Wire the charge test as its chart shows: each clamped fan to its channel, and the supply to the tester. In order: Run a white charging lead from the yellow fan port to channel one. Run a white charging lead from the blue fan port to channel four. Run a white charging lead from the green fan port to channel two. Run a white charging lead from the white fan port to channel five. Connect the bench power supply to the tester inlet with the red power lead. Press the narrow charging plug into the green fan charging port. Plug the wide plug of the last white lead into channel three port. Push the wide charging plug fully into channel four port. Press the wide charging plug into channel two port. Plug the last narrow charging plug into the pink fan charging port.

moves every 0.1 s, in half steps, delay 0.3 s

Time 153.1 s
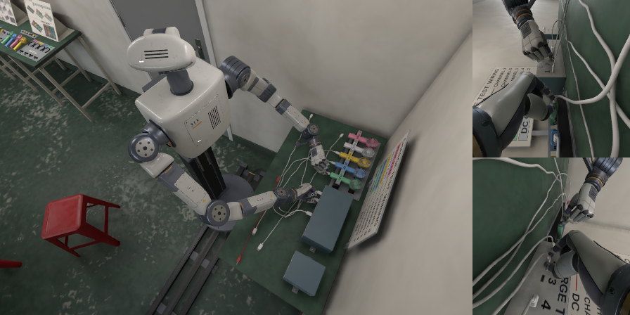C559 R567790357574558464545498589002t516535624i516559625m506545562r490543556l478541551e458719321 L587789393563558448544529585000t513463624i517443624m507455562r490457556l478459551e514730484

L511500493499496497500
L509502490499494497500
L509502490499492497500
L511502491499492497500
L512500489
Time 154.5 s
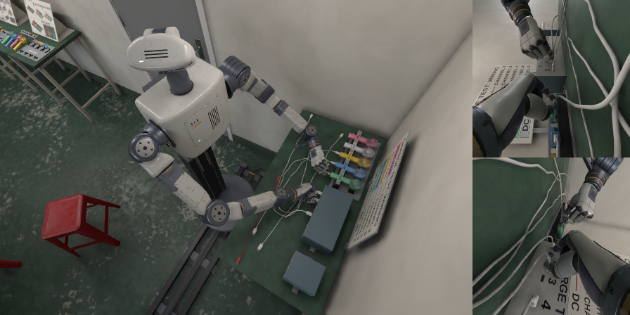C559 R567790357574558464545498589002t516535624i516559625m506545562r490543556l478541551e458719321 L587789392566556451540529587000t514464624i517443624m507455562r490457556l478459551e512732484

hold
hold
hold
L503500499t507465482i507532481
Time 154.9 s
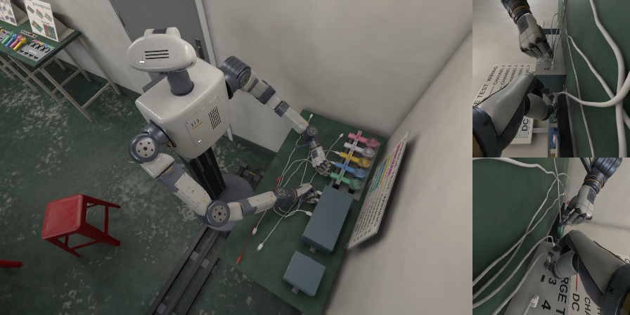C559 R567790357574558464545498589002t516535624i516559625m506545562r490543556l478541551e458719321 L588790391566556451540528587000t516464624i516443624m507455562r490457556l478459551e513732483

L498500499500500500500t506468485i506530484
L496500501t506470486i506528485
L492500504t506471487i506527487
L484502510502504501500t506472487i505526487
L477504514506508502500t505473488
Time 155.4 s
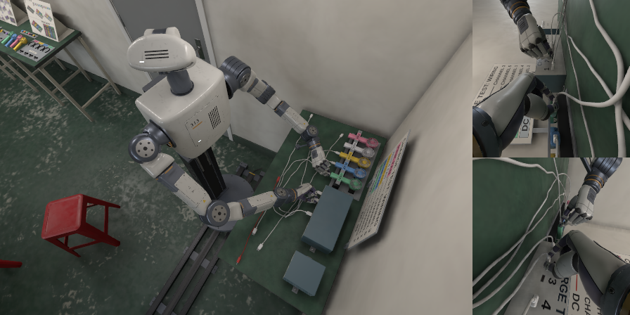C559 R567790357574558465545498589002t516535624i516559625m506545562r490543556l478541551e458719321 L588790391567556451540528587000t516464624i516443624m507455562r490457556l478459551e512732483

L476506516510512503500t501480493i504519492
L479506514513516504500t498489497i502511496l500499500
L481510513517518505500
L486514510519520506500i497512495
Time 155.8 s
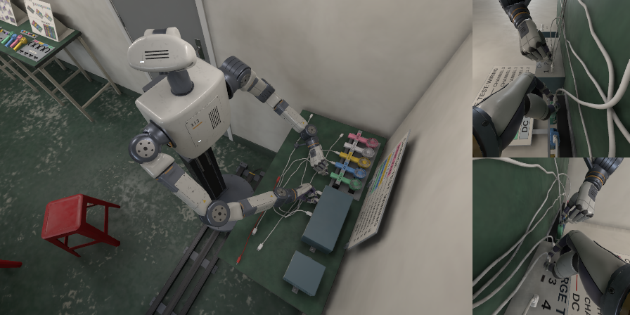C559 R567790357574558465545498589002t516535624i516559625m506545562r490543556l478541551e458719321 L586790393565558451542527587000t520464624i516443625m507455562r490457556l478459551e512730485

L490516505518518508500t501487496i500511496
L494518505517516507500
L497520503513514504500
L497522501511510504500
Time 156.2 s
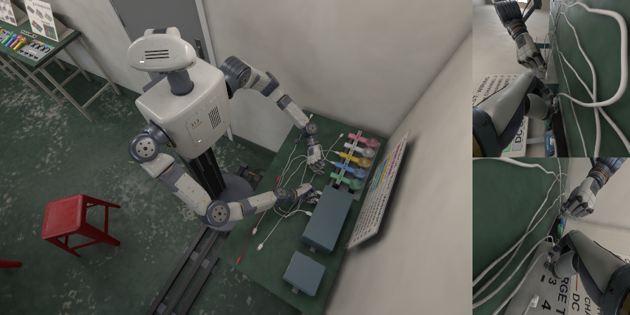C559 R567790357574558465545498589002t516535624i516559625m506545562r490543556l478541551e458719321 L581792395557565450552519583001t517466625i516443625m507455562r490457556l478458551e519724489

L498520499
L502516501
L500510500
Lt501486496i502512496
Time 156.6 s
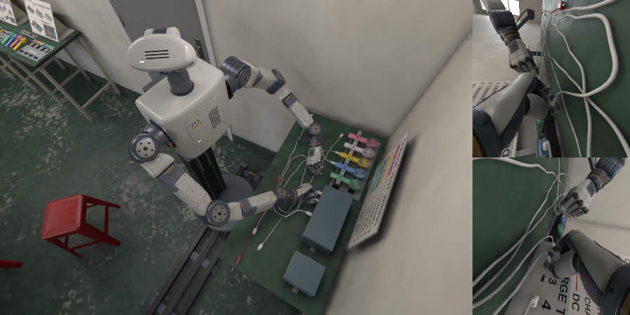C559 R567790357574558464545498589002t516535624i516559625m506545562r490543556l478541551e458719321 L580797396550572452559512580001t517465625i516442625m507455562r490457556l478458551e526721488

Lt502484494i502515494
Lt503482493i503518493
Lt504479492i504520491
Lt504477491i504523490
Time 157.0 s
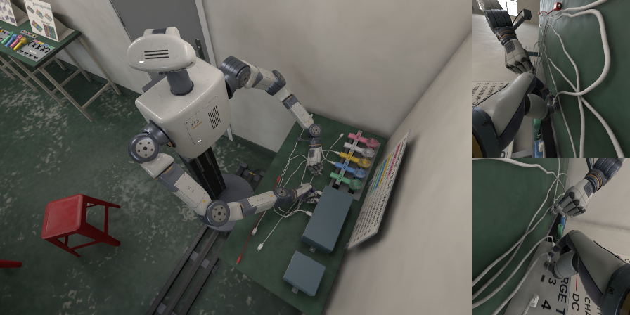C559 R567790357574558464545498589002t516535624i516559625m506545562r490543556l478541551e458719321 L580798396549572452559512580001t515465625i516442625m507455562r490457556l478458551e526722487

Lt504475490i504525488
hold
Lt503487496i501513495
L500500500t501500500i502500500
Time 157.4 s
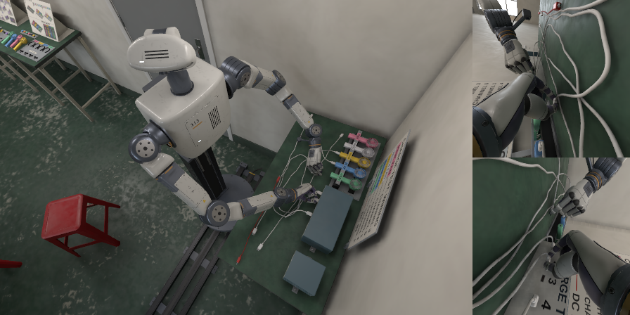C559 R567790357574558465545498589002t516535624i516559625m506545562r490543556l478541551e458719321 L580798396549573452559512580000t514464624i519443625m507455562r490457556l478458551e526722487

Lt501502500i502498500
L499500502
L499500502501502496500i501499500
L497500503500502492500
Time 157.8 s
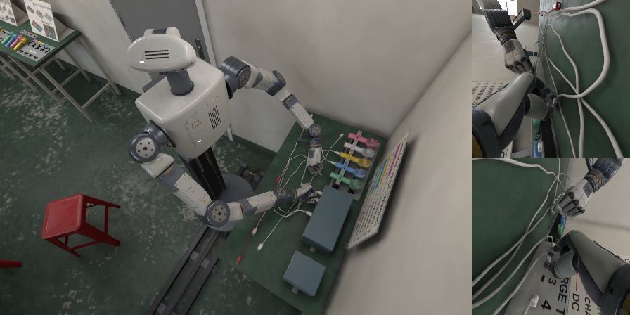C559 R567790357574558465545498589002t516535624i516559625m506545562r490543556l478541551e458719321 L580799396549573452559512580002t513466624i519442625m507455562r490457556l478458551e526722487

L494502505501504490500t501500500
L491502508500506487500
L491504508501508484500
L489506507499506483500i500501500
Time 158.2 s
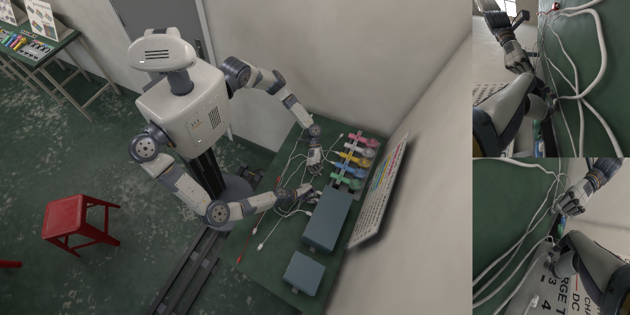C559 R567790357574558465545498589002t516535624i516559625m506545562r490543556l478541551e458719321 L580798397551571452560510579004t514467624i519440625m507455562r490457556l478458551e525722488

L492506506500506487500
hold
Li501501500
Lt500499500
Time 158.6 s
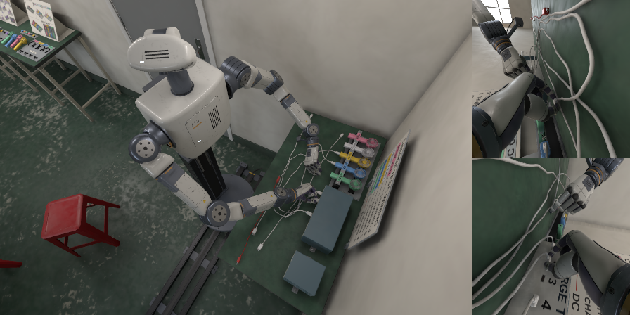C559 R567790357574558465545498589002t516535624i516559625m506545562r490543556l478541551e458719321 L579798398557565449564504576004t514467624i519440625m507455562r490457556l478458551e522723489

hold
hold
hold
Li501502499
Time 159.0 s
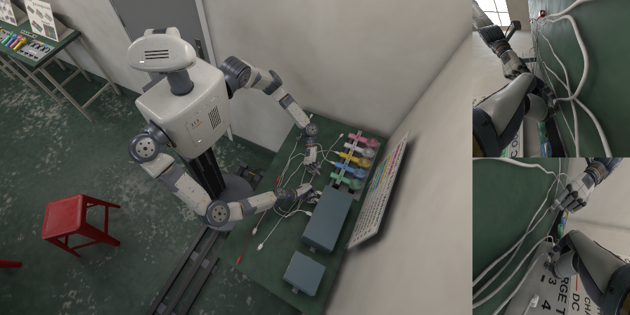C559 R567790356574558465545498589002t516535624i516559625m506545562r490543556l478541551e458719321 L578798398557564448566503575004t514467624i519440625m507455562r490457556l478458551e521723489

Lt501498499
hold
hold
hold
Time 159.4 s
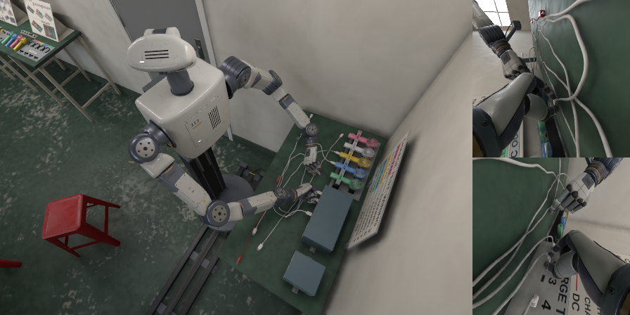C559 R567790356574558465545498589002t516535624i516559625m506545562r490543556l478541551e458719321 L578798398557564448566503575004t514467625i519440625m507455562r490457556l478458551e521723489

hold
L499504502t501500500i499501500m500501505r500502505l501502504
L499500502t501497499i496502499m499502511r500503509l501503508
L499498502504506508500m499501508r500502506l501502505
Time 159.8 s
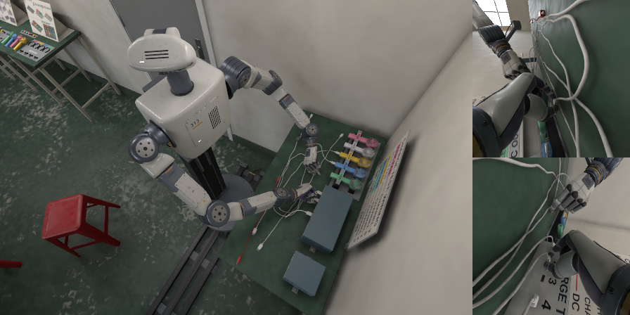C559 R567790356574558465545498589002t516535624i516559625m506545562r490543556l478541551e458719321 L578798398557564448566503575003t514466624i520440625m507455562r490457556l478458551e521723489

L501498503508512515500m500500502r500500502
L503498503507510513500r500499498l500500499
L502500501504504508500m500500498l500500498
Rt505534484i508463477
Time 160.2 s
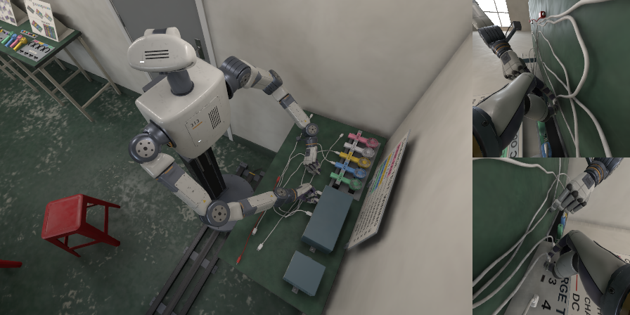C559 R567790357574558465545498589002t516535624i516559625m506545562r490543556l478541551e458719321 L578798398554566448567504574002t515466624i516440625m506457571r490460563l479460557e525721489

Lm500500499r500500499
hold
hold
Lt500499500i500501500
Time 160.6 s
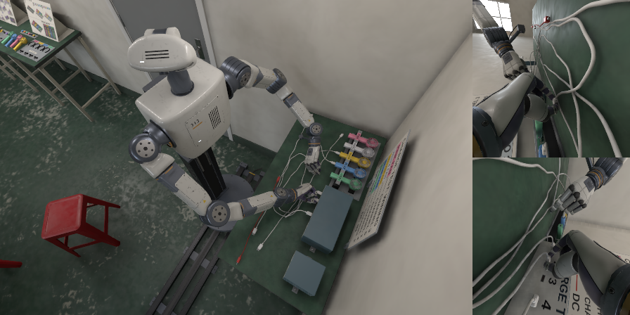C559 R567790357574558465545498589002t516535624i516559625m506545562r490543556l478541551e458719321 L578798398549570448569505572002t515465623i516440625m506456569r490459561l478460555e527720488

Lt500501500i500501500
Lt500502500i500498500
Lt500502500i500497500
hold
Li500499500
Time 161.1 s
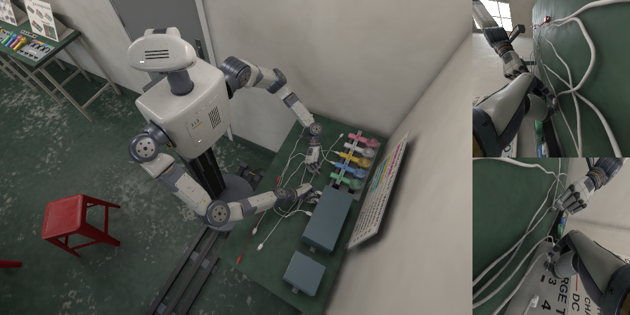C559 R567790357574558465545498589002t516534624i516558625m506545562r490543556l478541551e458719321 L578798398549570448569505572003t515467624i516440625m507456569r490459561l478460555e527720488

Lt500502500i499499500m500500502r500500502l500500502
L500498500t500503500i499498500m500501503
L499498502500502500500t500503501m500501504
L498496506500504500500m500500502r500500502l500500502
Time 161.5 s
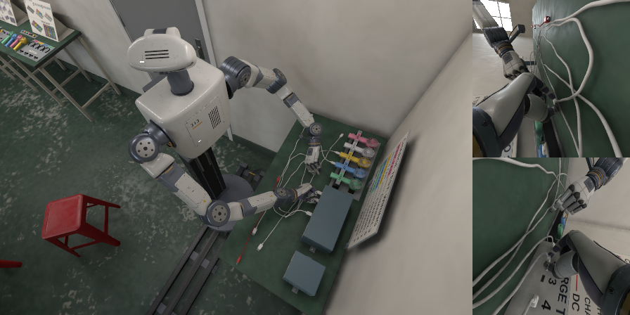C559 R567790357574558465545498589002t516534624i516558625m506545562r490543556l478541551e458719321 L578798398549570448569505572006t515468624i516437625m507456569r490459561l478460555e527720488

L495496509502506501500m500500502r500500502
L495496511502508501500r500500502
L495498511501508503500m499499502r500500502l501500501
L496500507501506503500
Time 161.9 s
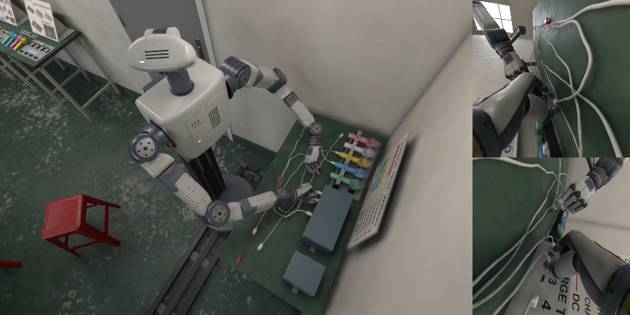C559 R567790357574558465545498589002t516534624i516558625m506545562r490543556l478541551e458719321 L578798399547571447571505570010t514471625i515435625m507457572r490459564l478460558e527719489

L499502504502504501500r500501501
Ll500500501
hold
hold
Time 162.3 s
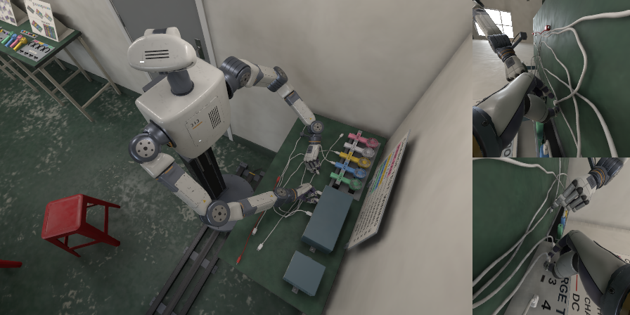C559 R567790357574558465545498589002t516534624i516558625m506545562r490543556l478541551e458719321 L577797401544572446574505567010t514471625i515435625m506456574r490459566l479461559e528718490

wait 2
L500498500498510499500t501507500i500494501
L503496503496520499500
L505496504496530499500i500495500
L505500504496532501500
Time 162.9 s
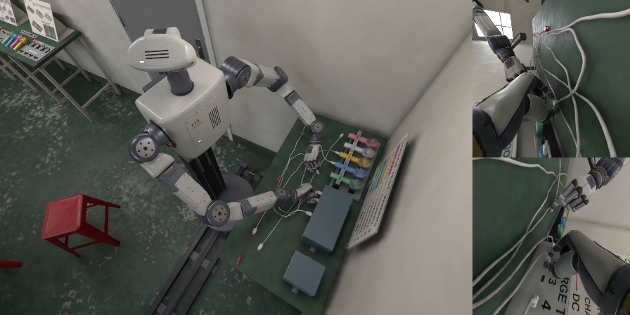C559 R567790357574558465545498589002t516534624i516558625m506545562r490543556l478541551e458719321 L577798401544572446574505567010t514471625i515435625m506456574r490460566l478461560e528718489

L506500502496534501500
L506500502496530501500
L506502502498522499500
L504504501498514499500
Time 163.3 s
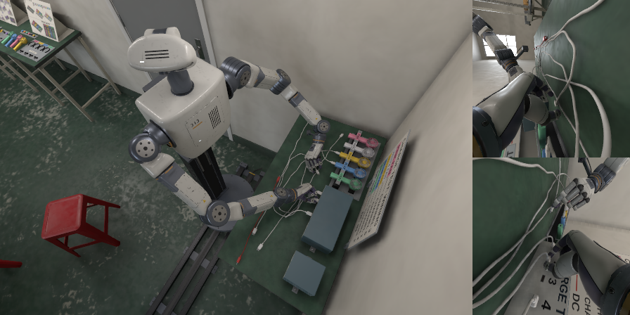C559 R567790357574558465545498589002t516534624i516558625m506545562r490543556l478541551e458719321 L577797401532569436586507550020t515478625i515429625m506456575r490460566l478461560e531719485

L502506501
L500506500
L500506500
L500504500
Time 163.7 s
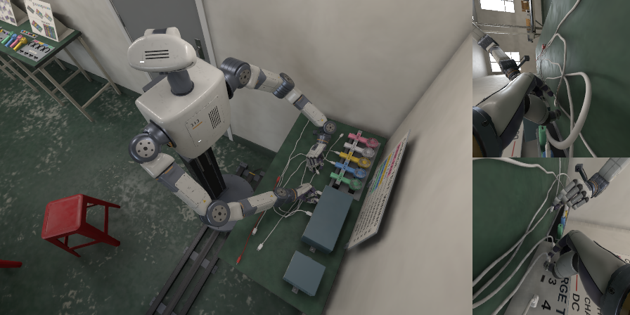C559 R567790357574558465545498589002t516534624i516558625m506545562r490543556l478541551e458719321 L578797401523568430593507537020t515478625i515429625m506456575r490460566l478461560e535720479

hold
hold
hold
Lt500494500i500504500
hold
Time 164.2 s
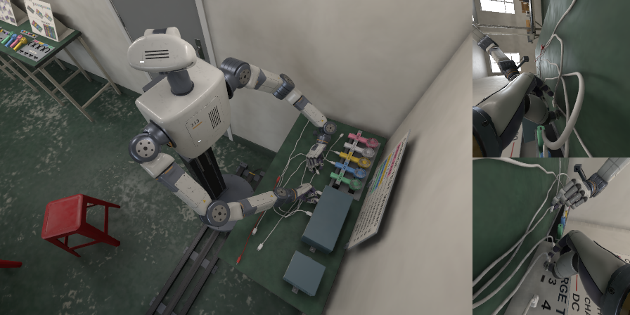C559 R567790357574558465545498589002t516534624i516558625m506545562r490543556l478541551e458719321 L578798401523568430593507537020t515478625i515429625m506456575r490460566l478461560e535721478

Lt500494500i500504500
L499500497500502500500t500495500i499504500
Li500504500
Lt501498500i500501500
Lt501494499i501504499m500500498r500500498l500500498
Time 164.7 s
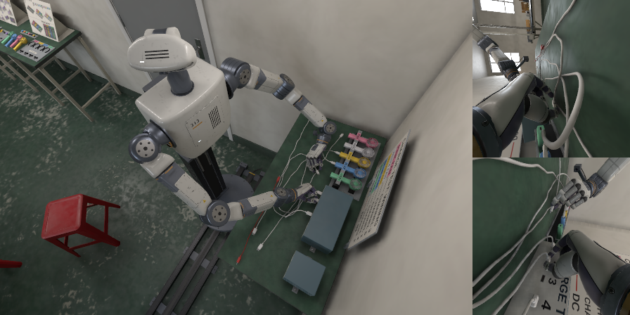C559 R567790357574558465545498589002t516534624i516558625m506545562r490543556l478541551e458719321 L578798401523568430593507537013t515473625i515432625m506456574r490460566l478461560e535721478

Lt501498500i499500500m501500500r500499500l500501500
Lt501495498i500504499m500500499r500500499l501500499
Lt500496499m500500498r500500498l501500498
Rt503535483 Lt500501500i500501500m500500501r500500501l500500501
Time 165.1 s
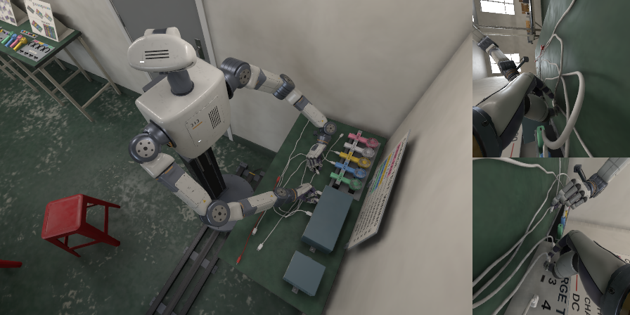C559 R567790357574558465545498589002t516534624i516558625m506545562r490543556l478541551e458719321 L578798401522568430593507536008t515469625i516436625m506456573r490460565l478461559e535721478

L498500499
Lm500500502l500500502
hold
L500500500
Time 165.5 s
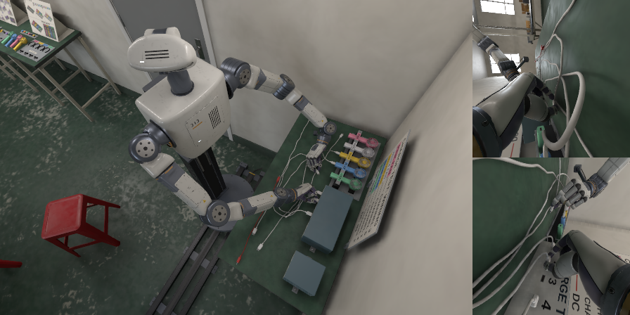C559 R567790357574558465545498589002t516534624i516559625m506545562r490543556l478541551e458719321 L578798401522568430593507536005t515467624i515438625m506456573r490460565l479461559e535721478

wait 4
L502502501500506500500t500494500i500503500
L502502501501512498500
Li500504500
Lt500494500i500504501
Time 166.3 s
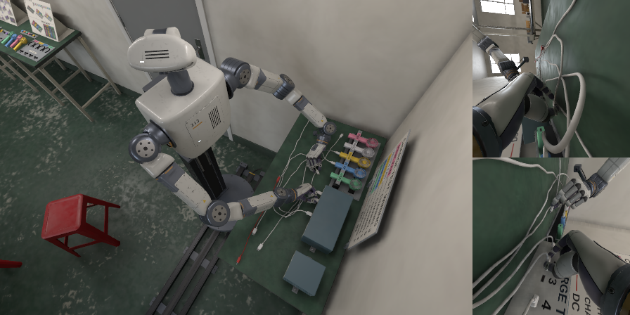C559 R567790357574558465545498589002t516534624i516559625m506545562r490543556l478541551e458719321 L577799401522568430593507536007t515469624i515437625m506456574r490460566l479461560e535721478

L498502499t501494498i501504499
Lt502482494i503516494m500500497r500500497l500500498
Lt504472488i505526488l501500497
Lt504469487i505527487m500500497r500500497
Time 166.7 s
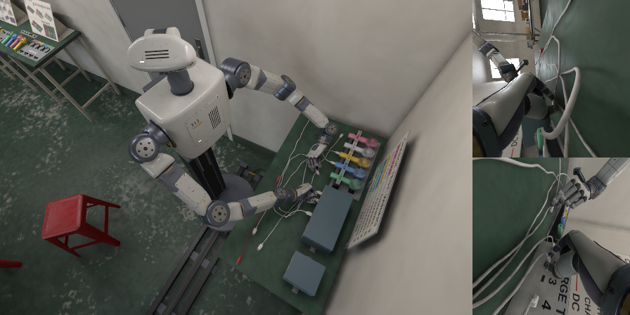C559 R567790357574558465545498589002t516534624i516559625m506545562r490543556l478541551e458719321 L577799401519568429595506531002t514465625i515440626m506456574r490460566l479461560e536721476

Lt504476490i504520491m500500497r500500497l501499497
Li504520491m500500497r500500497
Lt503483493i503515494m500500497r500500497l500500498
Lt503486495i502512496m500500497r500500497l500500498
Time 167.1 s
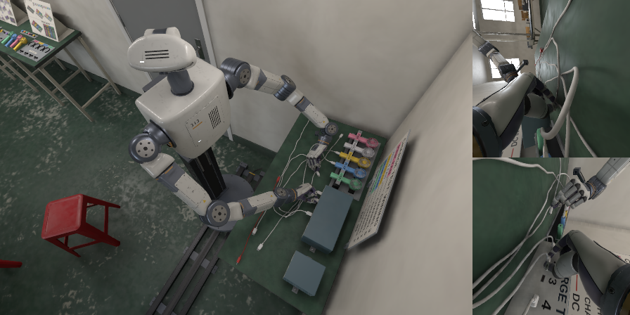C559 R567790357574558465545498589002t516534624i516559625m506545562r490543556l478541551e458719321 L577799401519568429595506531000t514460624i516446624m506456571r490460563l479461557e536721476

Lt503487496i502510497m500500497l500500498
L499498502500498500500t502488496i501509497m500500497r500499497l500499498
L500496500497494501500t502493498i501504499r499499499
L500492500497490501500t502492498i501506498m500499500r499499500l500499500
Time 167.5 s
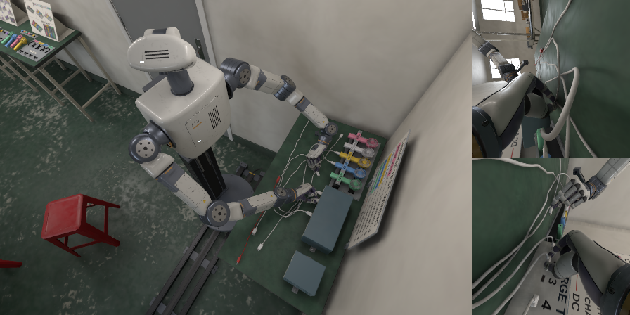C559 R567790357574558465545498589002t516534624i516559625m506545562r490543556l478541551e458719321 L577799401519568429595506531000t514460624i517446625m506456567r490460559l479460554e536721476

L500490500496486501500t502491497i501507497r500499500
L498488499496486499500t501494498i500505498m500500499
L498490499496488499500t501496499m500501500r500499500
L500490500498490499500t501495499i500505499
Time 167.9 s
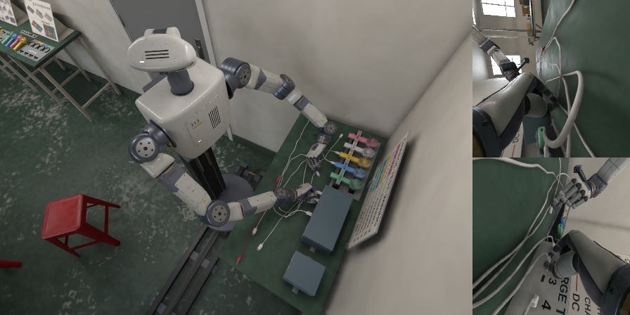C559 R567790357574558465545498589002t516534624i516559625m506545562r490543556l478541551e458719321 L577797401523567429593507537000t515456623i517448624m507455566r490459558l478459553e535720479

Lt502493498i501506498m500500499r500500499l500500499
Lt502491497i501508497m500499499r500500499
Lt503490496i502510496
Lt503488496i502511496
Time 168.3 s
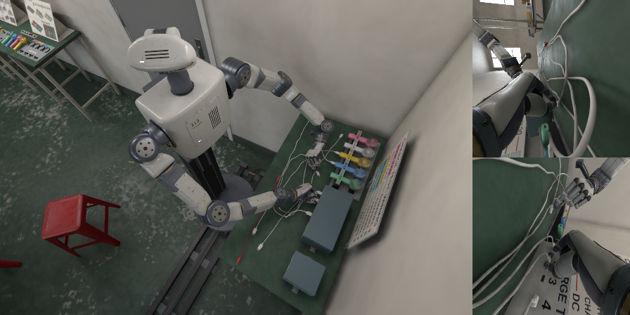C559 R567790357574558465545498589002t516534624i516558625m506545562r490543556l478541551e458719321 L577796401528566430590508543000t514457624i516447625m507456565r490458558l478459553e533720482

Lt503489496i502510496m500500501r500500501l500500501
L501498496501496498500t502497498i500504498m500500502r500501502l501501502
L502498492499492497500t501510500i499493500m500501507r500501503l501502503
L501498490499490496500t501516501i498487501m500501504r500501507l501503504
L502500488499490496500m500501506
L502502488499488496500l500500502
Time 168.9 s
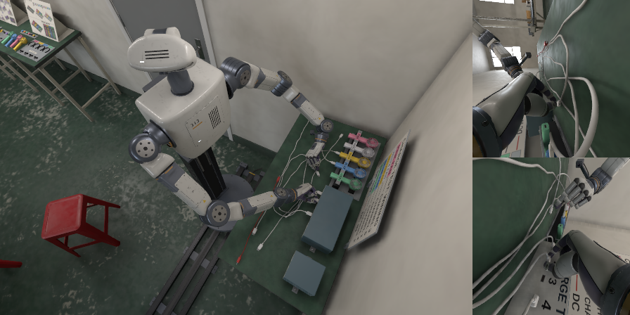C559 R567790357574558465545498589002t516534624i516558625m506545562r490543556l478541551e458719321 L577796401529566430590507544000t514457624i517447625m507455565r490458558l478459553e533720483

L502504488497488495500r500500502l500500502
L501504490497490495500m499500502
L502506492499494497500l500500501
L501510496501496498500m500500501l500499501
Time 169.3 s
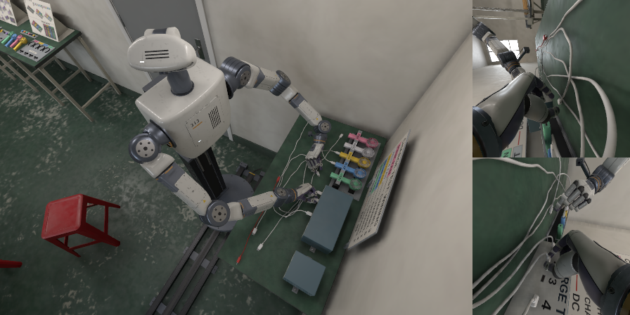C559 R567790357574558465545498589002t516534624i516558625m506545562r490543556l478541551e458719321 L578796399536564432586505550011t515472624i515434626m507457573r490460565l479462557e531720484

L501512498
L500512500
L500508500
hold
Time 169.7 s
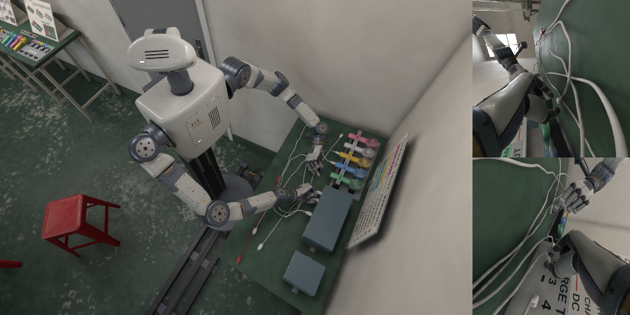C559 R567790357574558465545498589002t516534624i516558625m506545562r490543556l478541551e458719321 L579797397541563434584504555012t515473625i515434626m506457574r490460566l478462559e529722484

L500504500500502500500
L499502502500510500500
L501500504499518502500
L501500504497522501500
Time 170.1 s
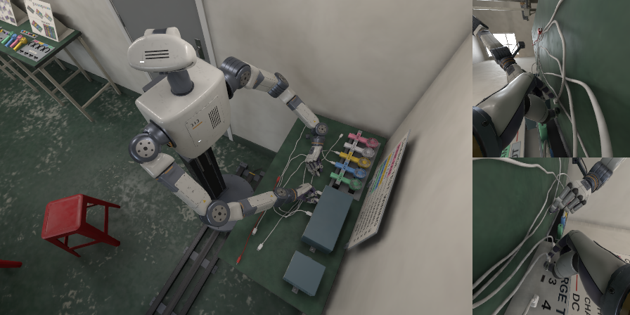C559 R567790357574558465545498589002t516534624i516559625m506545562r490543556l478541551e458719321 L579798397541563434584503555012t515473625i515434626m507457574r490460566l478461559e529722483

L500502506497524501500
L500500506500524500500
L501500504500522500500
hold
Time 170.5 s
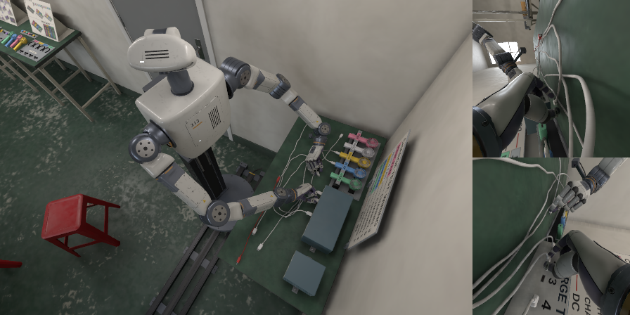C559 R567790357574558465545498589002t516534624i516558625m506545562r490543556l478541551e458719321 L578799398532562429590504544012t515473625i515434626m507457574r490460566l478461559e532723479

L500500500i500501500
hold
hold
Li500501499
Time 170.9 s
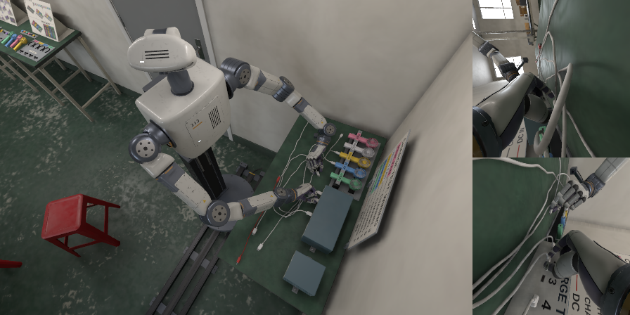C559 R567790357574558465545498589002t516534624i516558625m506545562r490543556l478541551e458719321 L578799399524562425594504533012t515473625i515434626m507457574r490460566l478461559e535722476

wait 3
L500502500499506502500t500497500
L503502499498510506500t500494500i500503501
L503502499
Lt501494500i501504500
Lt501494500i501507500
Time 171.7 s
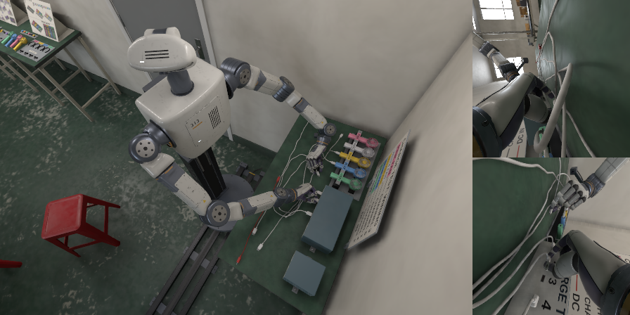C559 R567790357574558465545498589002t516534624i516559625m506545562r490543556l478541551e458719321 L578799399521562424595505531010t514472625i515435625m507457574r490460566l478461559e536722473

Lt501494500i501507500
Lt501494500i500506500
Lt502492498i501509498
Lt503480493i503520493m500500497r500500498l501500498
